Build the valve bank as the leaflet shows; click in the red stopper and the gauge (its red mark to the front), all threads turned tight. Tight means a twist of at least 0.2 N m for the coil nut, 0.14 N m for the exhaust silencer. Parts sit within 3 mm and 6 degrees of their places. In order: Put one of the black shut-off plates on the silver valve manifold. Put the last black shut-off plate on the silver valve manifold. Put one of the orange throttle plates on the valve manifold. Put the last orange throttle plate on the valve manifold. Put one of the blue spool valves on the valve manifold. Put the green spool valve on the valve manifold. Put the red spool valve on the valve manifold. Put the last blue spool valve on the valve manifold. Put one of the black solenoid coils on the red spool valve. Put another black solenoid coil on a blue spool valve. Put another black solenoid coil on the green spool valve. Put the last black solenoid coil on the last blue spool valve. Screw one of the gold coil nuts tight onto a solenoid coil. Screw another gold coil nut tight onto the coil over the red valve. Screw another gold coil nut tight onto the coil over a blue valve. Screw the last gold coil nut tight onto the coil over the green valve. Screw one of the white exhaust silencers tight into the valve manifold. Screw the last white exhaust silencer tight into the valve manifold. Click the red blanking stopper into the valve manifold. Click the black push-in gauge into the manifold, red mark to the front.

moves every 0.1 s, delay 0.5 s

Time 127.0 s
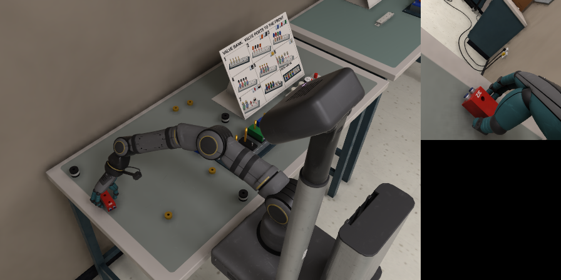C546 R412792458500600500419500442036t513515604i520564605m506564605e503718455

R502498500t504533486i498481494m499482493
R504490502500501500500
R510480506t504532485
R524471515
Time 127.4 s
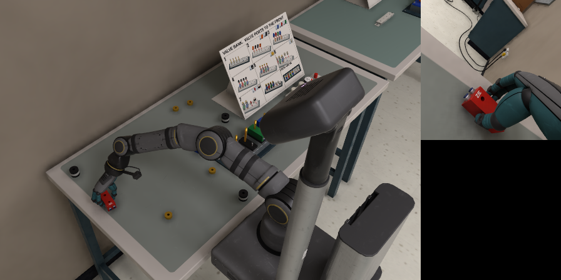C546 R412792458500600500419500441025t513521604i520559605m505559605e502719455

R540466523500499500500t503532485i498483494m500484493
R556466532t503531487
R566467536500498500500t503530488i498483495m500485494
R572471539500498500500i497484495
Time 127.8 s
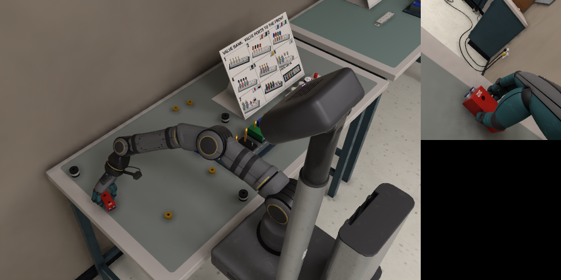C546 R413791458500600500419500441024t513522604i520558605m504558605e504716455

R575473539t503530488
R576476539500498499500t503529488i498485495m500486494
R577477539500498499500
R577479539499497499500t502528489
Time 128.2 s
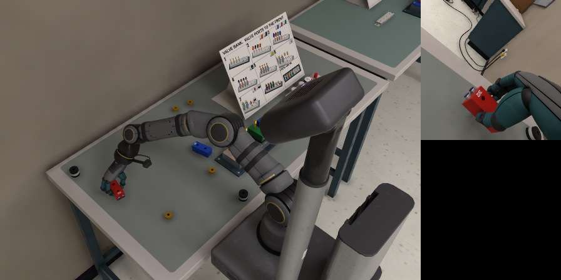C546 R426781466499600500419500441024t513522604i521558605m505558605e516703460

R577480538499497499500
R577481538499497499500
R578482538500497499500
R578482537500497499500
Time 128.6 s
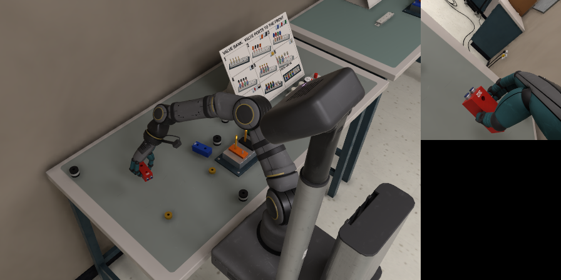C546 R450772479499600501420500440024t513522604i520558605m506558605e534693462

R578483537500496500500
R579484537499496500500
R579486537499495500500
R580488537499494499500t504528489
